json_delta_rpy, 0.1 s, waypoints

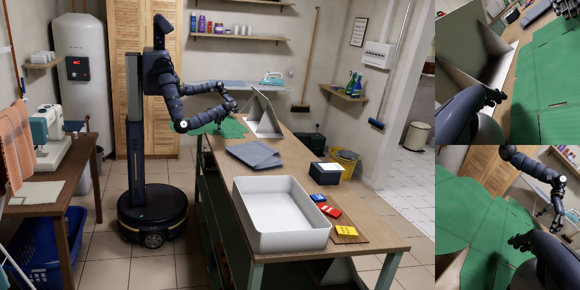R 432 -128 45, 0 18 -98, -1 98 18, 96, tips 15 -12 123, 21 106 124, 4 106 125, -13 107 122, -28 104 102. L 585 212 45, 10 -15 -98, -53 83 -18, 96, tips 15 12 123, 21 -106 124, 4 -106 125, -13 -107 122, -28 -104 102. Base. Camera 2 -2078 769, 20 90 -40, 98 -19 7

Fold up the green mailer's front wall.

{"right": {"position": {"x": 1.5, "y": 2.1, "z": -26.4}, "rotation": {"roll": 0.0, "pitch": -0.1, "yaw": 0.0}, "ring": {"ring_x": 0.0, "ring_y": -0.1, "ring_z": 0.0}}, "left": {"position": {"x": -1.0, "y": -1.4, "z": -27.1}}, "base": {"forward": -0.1, "left": 0.0, "turn_left": 0.0}}
